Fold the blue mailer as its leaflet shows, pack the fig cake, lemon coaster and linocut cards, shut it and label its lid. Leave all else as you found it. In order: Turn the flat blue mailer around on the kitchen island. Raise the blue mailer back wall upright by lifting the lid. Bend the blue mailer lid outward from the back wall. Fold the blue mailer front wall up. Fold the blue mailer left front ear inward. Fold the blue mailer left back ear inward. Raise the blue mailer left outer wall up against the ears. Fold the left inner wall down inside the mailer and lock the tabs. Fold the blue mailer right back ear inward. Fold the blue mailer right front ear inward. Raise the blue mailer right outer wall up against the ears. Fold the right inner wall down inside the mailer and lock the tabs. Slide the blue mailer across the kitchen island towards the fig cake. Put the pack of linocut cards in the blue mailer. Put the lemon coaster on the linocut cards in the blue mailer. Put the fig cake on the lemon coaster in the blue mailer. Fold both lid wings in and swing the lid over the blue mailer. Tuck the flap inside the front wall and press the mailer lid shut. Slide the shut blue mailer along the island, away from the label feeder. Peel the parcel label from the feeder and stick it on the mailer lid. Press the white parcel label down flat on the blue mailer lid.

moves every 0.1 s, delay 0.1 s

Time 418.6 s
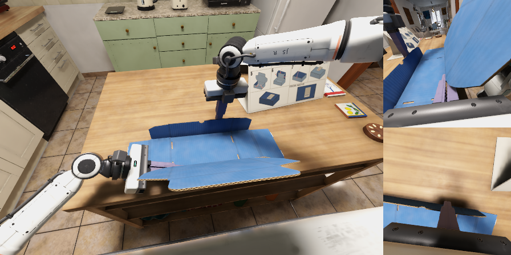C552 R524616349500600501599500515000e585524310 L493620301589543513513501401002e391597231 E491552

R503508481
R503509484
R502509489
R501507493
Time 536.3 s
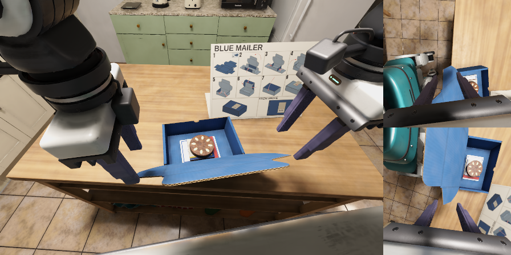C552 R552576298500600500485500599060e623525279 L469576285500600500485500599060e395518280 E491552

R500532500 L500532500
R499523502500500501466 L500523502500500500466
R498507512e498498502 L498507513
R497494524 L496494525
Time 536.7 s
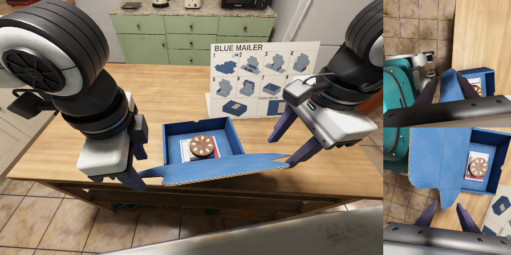C552 R551586300500600500485500599060e623527279 L468586287500600499485501599052e394524282 E491552

R495491531 L495491531
R495494530500500500460 L495494530501500500469
R497497519501500500463 L497498519
hold
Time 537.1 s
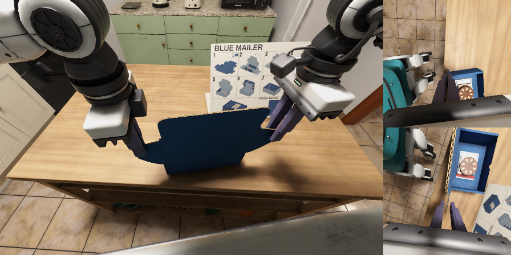C552 R550583311500600500485500599002e619526284 L467583299500600500485500599002e394524281 E491552

L500500500
R500500500500498499500 L500500501500502500500
R498500507499486497500 L500500507499513502500e507498504
R496500513499473495500 L500500513498526504500e513498508
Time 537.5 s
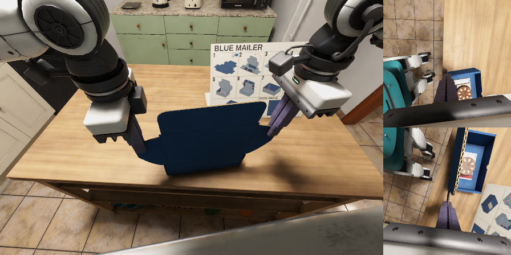C552 R549583313500600499476500597002e618526285 L466583300500600500494500600002e394524282 E491552

R493501517500464493500 L502501519498536507500e520499513
R490502519501459492500 L505502522499542508500e526500516
R486503520501456493500 L508503523499544506500e525499514
R484504519501456495500 L511504522499544505500
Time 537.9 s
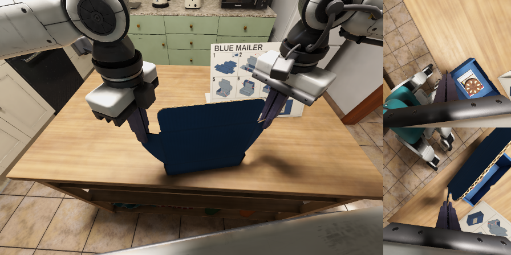C552 R545583321506600501426504567002e611525294 L468583309493600499551505586002e401525287 E491552

R482505517501457497500 L513505521501542503500
R481506515502459499500e486499512 L514506519502541501500
R481508514502462501500 L514508518501538499500
R483509513500466502500 L513509517500534497500
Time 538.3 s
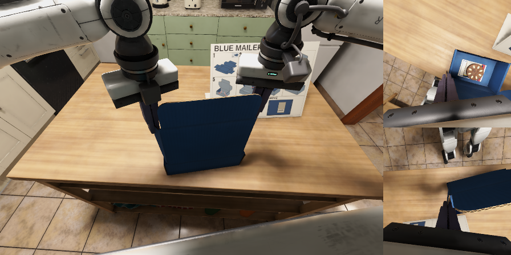C552 R538585326504600502401503511002e605526299 L473585317496600501591504540002e407528290 E491552

R486511513496474503500 L510511515498526496500
R489513514493483503500 L507513515495518496500
R493515514491491501500 L503515514491510496500
R496517515490497500500 L500516514489503497500
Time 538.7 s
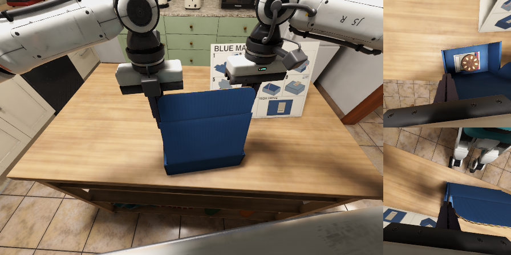C552 R534588330502599487402499482002e598528304 L476588322502599488599499513002e411533292 E491552

R497519515488499499500 L498518514487501498500
R497520515487500498500 L498520513486500498500
R498521514487500498500 L498521512486500498500
R498521512487501498500 L499521510487500498500
